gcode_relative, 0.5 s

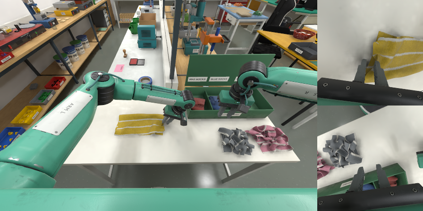R 460 -297 195, 0 0 -100, 17 99 0, 29. L 534 -45 26, 0 42 -91, 0 91 42, 18. Base. Head 0 49. Camera 134 -3 630, 66 0 -75, 0 -100 0

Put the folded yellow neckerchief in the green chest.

T2 G91 G1 X-0.3 Y-15.1 Z17.1 A-2.4 B-0.4 C0.0 S18.3
